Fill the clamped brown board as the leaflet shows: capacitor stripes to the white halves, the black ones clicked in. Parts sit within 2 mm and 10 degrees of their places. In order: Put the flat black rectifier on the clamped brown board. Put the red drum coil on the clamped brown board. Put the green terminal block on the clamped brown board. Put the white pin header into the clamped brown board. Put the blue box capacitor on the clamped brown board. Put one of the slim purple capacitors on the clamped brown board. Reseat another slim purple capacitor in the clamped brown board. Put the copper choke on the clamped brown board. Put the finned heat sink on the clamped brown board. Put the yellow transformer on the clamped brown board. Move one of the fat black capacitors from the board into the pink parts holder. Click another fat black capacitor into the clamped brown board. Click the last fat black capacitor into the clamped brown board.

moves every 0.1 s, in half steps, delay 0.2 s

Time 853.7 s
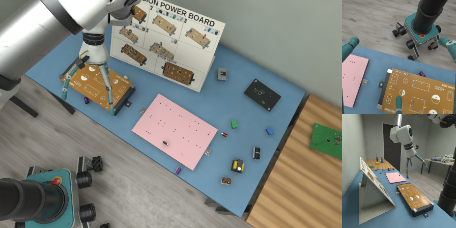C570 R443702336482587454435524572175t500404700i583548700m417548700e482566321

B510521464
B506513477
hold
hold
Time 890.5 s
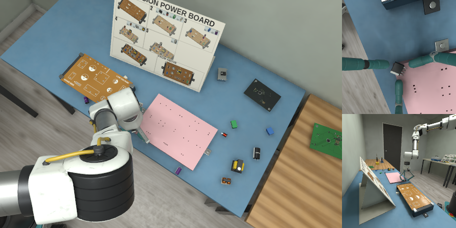C570 R473748322500600500598500520039t500474667i523513667m478513667e475606260

R499440498
R497416499
R496416497
R496440497
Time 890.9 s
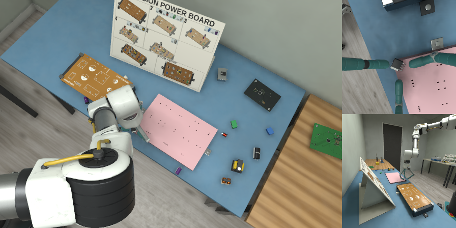C570 R474740322500600500598500520039t500474667i523513667m478513667e476601256

hold
hold
hold
hold
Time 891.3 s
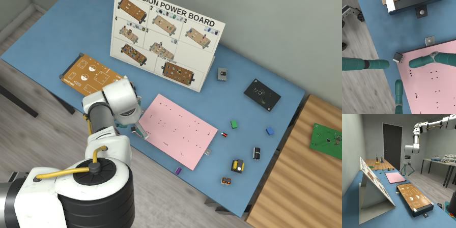C570 R473733322500600500598500520039t500474667i523513667m477513667e476598253

Rt500506506i492495505m508495505
hold
Rt500506506i492495505m508495505
Rt500507506i491495505m509495505
Rt500507506i491495505m509495505
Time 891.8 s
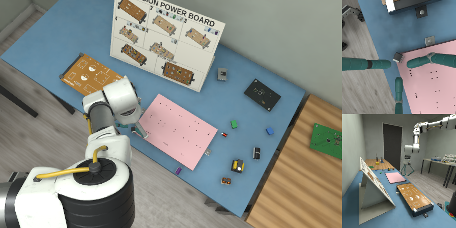C570 R473733322500600500598500520025t500480673i516509672m484509672e476598253

Rt500507505i491495504m509495504
Rt500507505i491495504m508495504
Rt500509503i495497505m504498505
Rt500511500i499499505m501500505
